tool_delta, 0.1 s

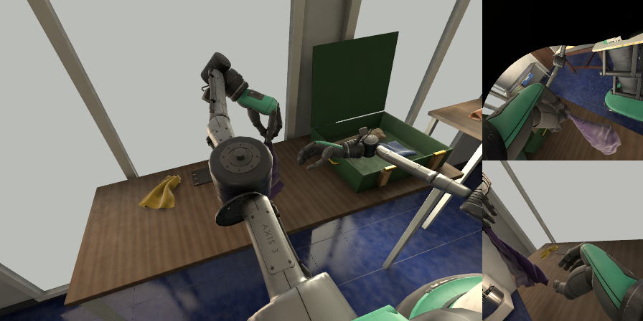R 183 531 609, -78 36 -50, -58 -15 80, 30, tips 15 25 124, 21 69 125, 4 70 125, -13 70 121, -27 72 109. L 47 351 522, 17 98 -6, -94 18 31, 0, tips 13 -44 124, 23 -48 125, 3 -50 126, -12 -47 121, -28 -49 109. Base. Camera 700, -5 63 77, 100 8 0

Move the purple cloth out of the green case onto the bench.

R496506504505514508501t500500500i500500500m500500500r500500500l500500500 L500500500500500500500t506471486i496516493m502510495l500500500 B500500500
